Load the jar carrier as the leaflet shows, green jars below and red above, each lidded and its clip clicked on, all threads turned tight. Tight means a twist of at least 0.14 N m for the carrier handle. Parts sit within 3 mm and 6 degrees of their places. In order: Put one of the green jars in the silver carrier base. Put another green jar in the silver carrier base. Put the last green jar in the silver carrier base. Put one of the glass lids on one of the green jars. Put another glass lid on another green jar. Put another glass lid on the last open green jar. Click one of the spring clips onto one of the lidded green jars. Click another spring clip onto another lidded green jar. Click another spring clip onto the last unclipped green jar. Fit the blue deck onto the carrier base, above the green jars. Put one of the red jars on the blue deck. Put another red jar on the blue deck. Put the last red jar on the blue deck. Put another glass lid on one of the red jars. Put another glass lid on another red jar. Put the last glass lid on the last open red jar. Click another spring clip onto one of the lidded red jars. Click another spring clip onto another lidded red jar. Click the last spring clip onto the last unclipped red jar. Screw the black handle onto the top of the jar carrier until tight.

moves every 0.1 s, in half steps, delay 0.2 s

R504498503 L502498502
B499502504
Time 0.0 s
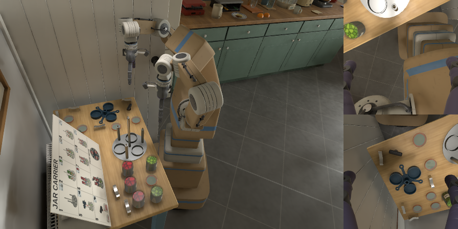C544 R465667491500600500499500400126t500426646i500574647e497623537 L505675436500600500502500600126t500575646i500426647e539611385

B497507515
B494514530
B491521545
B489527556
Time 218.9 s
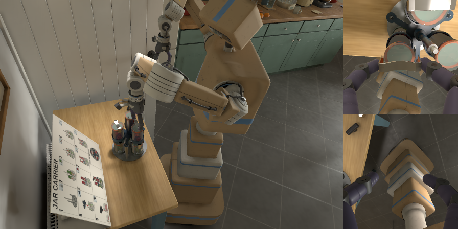C544 R503667515500600500577500564064t500459646i500540647e524580563 L479684419500600500453500588053t500534645i500465646e504592375

L502526498
L502526498
L502522500
L502526498
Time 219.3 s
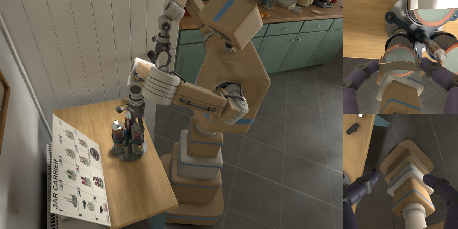C544 R503667515500600500577500564064t500459646i500540647e524580563 L479689419500600500453500588053t500534645i500464646e503596375

L502526498
hold
hold
L503518496
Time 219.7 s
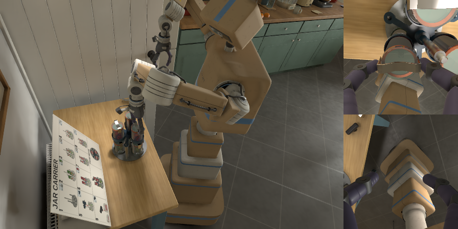C544 R503667515500600500577500564064t500459646i500540647e524580563 L479690419500600500453500588052t500532644i500463645e502596375

L503506496
L503492496
L505490497
hold
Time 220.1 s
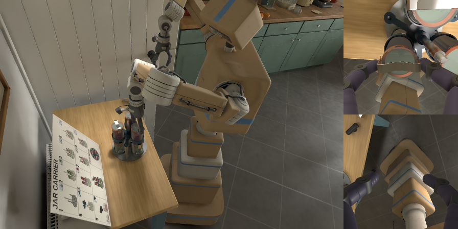C544 R502667515500600500577500564064t500459646i500540647e524581563 L479689419500600500453500588053t500533645i500464646e503596375

L504494501
hold
hold
hold
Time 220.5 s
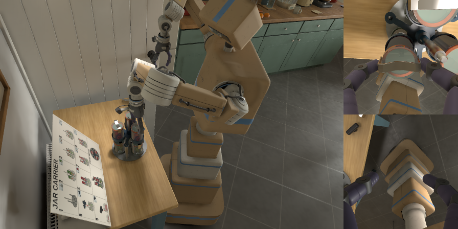C544 R503667515500600500577500564064t500459646i500540647e524580563 L479689419500600500453500588053t500533645i500464646e503596375

L502492498
L502488498
hold
hold
hold
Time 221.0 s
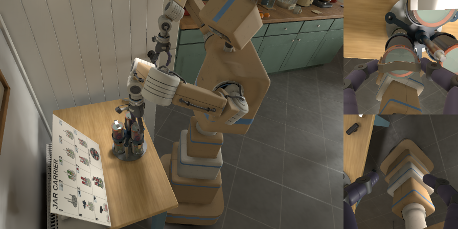C544 R503667514500600500577500564064t500459646i500540647e524580563 L479688418500600500453500588053t500533645i500464646e503595375

L502502500
L504506501
L504504501
hold
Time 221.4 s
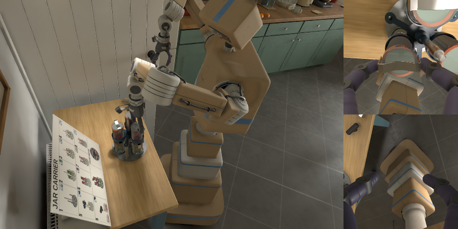C544 R503667514500600500577500564064t500459646i500540647e524580563 L479689419500600500453500588053t500533645i500464646e503596375

L502496498
hold
Rt500497500i500502500 L502498500t500475493i500538488
Lt500491498i500514498
Rt500498500i500502500 Lt500501500i500499500
Lt500503500i500497500
Lt500503500
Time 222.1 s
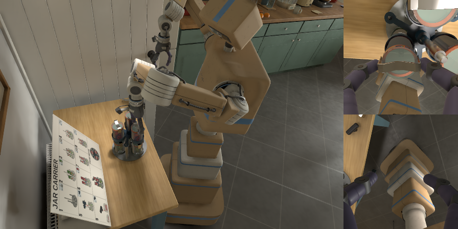C544 R503667515500600500577500564068t500457646i500542647e524580563 L479689419500600500453500588055t500534645i500462646e503596375

Li500499500
R502494498500502500500 L502492498
R499476496500516500500 L502468498
R494456491500530500500 L502440500t500502500
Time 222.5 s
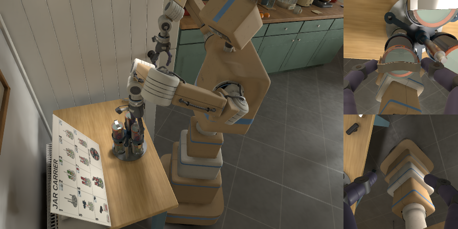C544 R502666514500600500578500562068t500457646i500542647e524580563 L479688418500600500453500588060t500537645i500460646e503596375

R483456481500534500500 L498420500
R473464471500536500500 L492412499t500502501e528450511
R466478465500538500500 L484426499i500500501
R464488463500536500500e485490449 L480450500t500501501
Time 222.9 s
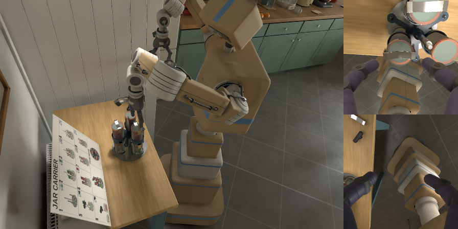C544 R499658511500600500590500543068t500457646i500542647e525577558 L478673418500600500453499588062t500539645i500460646e508587375

R462498463500536500500e488490445 L486474501
R462504463500536502500
R464510465500536502500
R466516465500536502500
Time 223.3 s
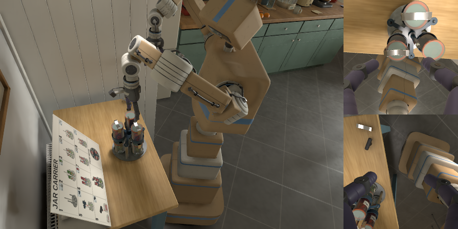C544 R490658503501600500599499516068t500457646i500542647e521576547 L474667419500600500453500588063t500540646i500460647e510584378

R469526470500536502500
R474532475500536502500
R481540480500536502500
R486546485500536502500
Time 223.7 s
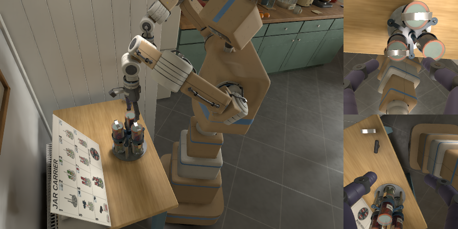C544 R482663496501600500599499489068t500457646i500542647e515581539 L475667419500600500453500588063t500540646i500460647e510584378

R492548490500534502500
R497544495500530502500
R500526498500520500500
R504506501
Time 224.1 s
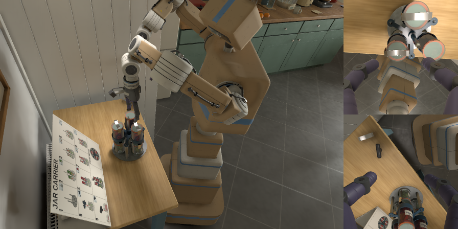C544 R480675493500600500593500462068t500457646i500542647e510588537 L475667419500600500453500588063t500540646i500460647e510584377

hold
hold
hold
hold
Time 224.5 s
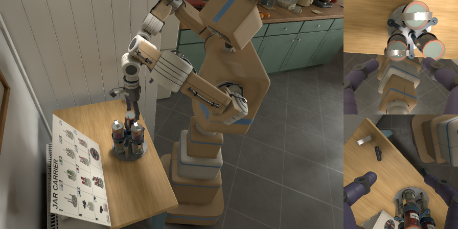C544 R480675493500600500592500461068t500457646i500542647e509589537 L475667419500600500453500588063t500540646i500460647e510584377

R502498502
hold
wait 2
B498503505
B492512519
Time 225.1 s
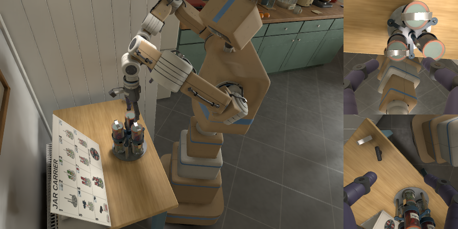C544 R479675493500600500592500461068t500457646i500542647e509589537 L475667418500600500453500588063t500540646i500460647e510584377

R504496499 L504498499 B485523536
B479531549
B476534555
B478532552
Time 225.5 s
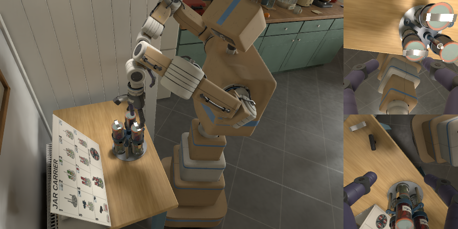C544 R482675475500600500595500470068t500457646i500542647e508589521 L485667400500600500444500583063t500540646i500460647e524584362

B483525540
B491514522
B499510514
B504519523
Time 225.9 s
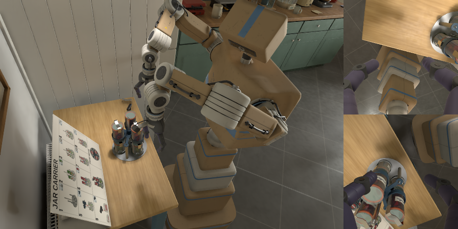C544 R489675453500600501598500482068t500457646i500542647e508589503 L501667379500600501435500576063t500540646i500460647e542584348

B508532538
B510542550
B511545554
B510540549
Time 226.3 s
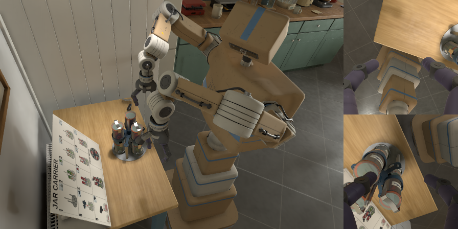C544 R488675425500600501600500494068t500457646i500542647e502589480 L508667353500600500426500567063t500540646i500460647e553584329

B507529537
B503514517
hold
L501496508
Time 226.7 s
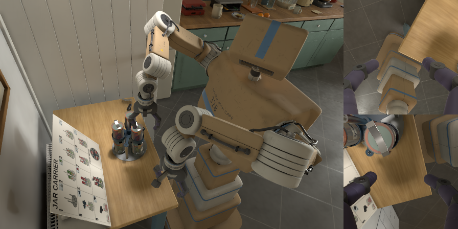C544 R489675406500600501600500503068t500457646i500542647e498589459 L516667336500600501420499561063t500540646i500460647e564583314

hold
hold
hold
hold
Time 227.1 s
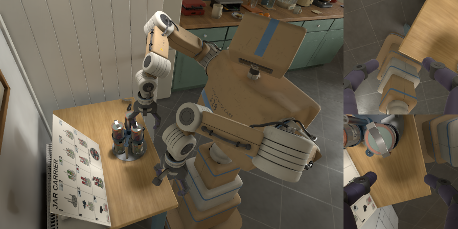C544 R489675406500600501600500503068t500457646i500542647e498589458 L516667336500600500420500561063t500540646i500460647e565584313

hold
R501472508
R497448518
R488452545e514464537
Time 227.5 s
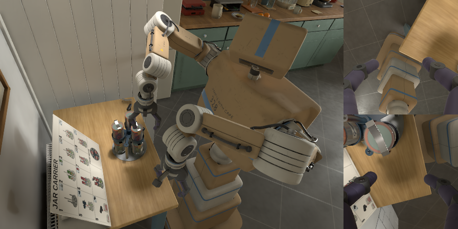C544 R489673407500600501600500503068t500457646i500542647e499588459 L516667336500600500420500561063t500540646i500460647e565584313

R477472571e505470560
R472502586e490494569
R470528590e479514569
R470542590e475530569
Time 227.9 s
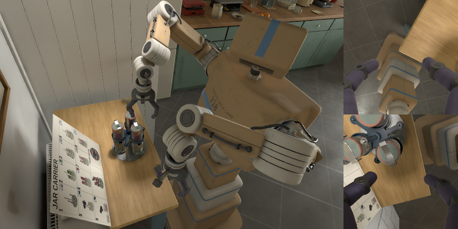C544 R485668420500600500600500503068t500457646i500542647e499583471 L516667336500600500420500561063t500540646i500460647e565584313

R472544586e476536567 L502498500
R472546586e482536566
R473548584e489532563
R473548584
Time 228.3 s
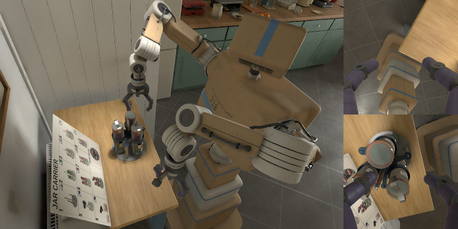C544 R477679441501600500600499503068t500457646i500542647e495589487 L516667336500600500420500561063t500540646i500460647e565584313

R473546584
R473546584
R473544583
R473546584e500554557
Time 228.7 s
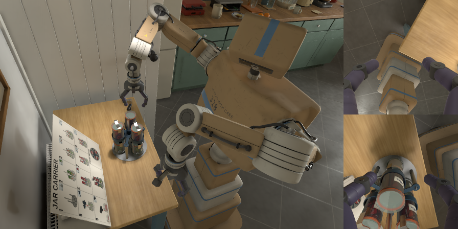C544 R471688457501600500600499503068t500457646i500542647e494597501 L516667337500600500420500561063t500540646i500460647e565584313

R473546583500500502500
R473546584
R473544583e509548542
R473546583
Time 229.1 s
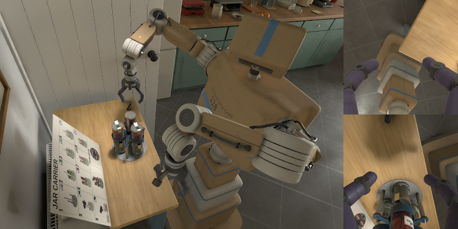C544 R464700478501600499600499503068t500457646i500542647e496607514 L516667337500600500420500561063t500540646i500460647e565584313

R473546584
R471544580e506538521
R473546583e506544521
R474544579e502544511
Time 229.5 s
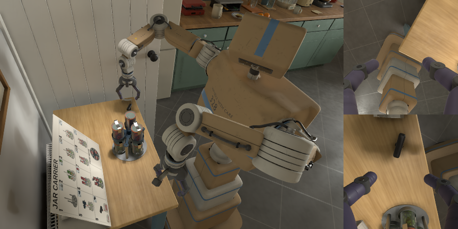C544 R457711496501600500600499503068t500457646i500542647e498616521 L516667337500600500420500561063t500540646i500460647e565584313

R475540571e497534504
R482534556e494528499
R487528538e493524493
R494516519e495516493
